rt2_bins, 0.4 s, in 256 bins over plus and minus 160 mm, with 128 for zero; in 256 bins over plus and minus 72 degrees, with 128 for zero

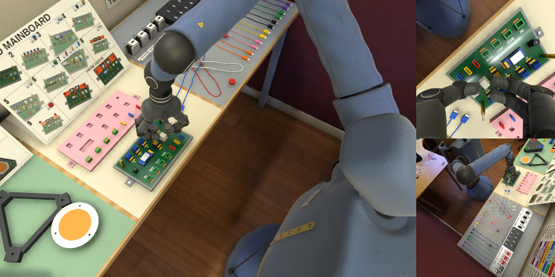R 624 -9 791, 5 6 -100, 66 75 8, 19, tips 0 -21 158, 15 20 160, -15 20 160. Base. Camera 233 352 1618, 27 -44 -85, -83 -56 3

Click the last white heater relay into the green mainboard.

0 133 136 125 123 132 161 224 128 128 128 128 128 128 128 128 128 128 128 128
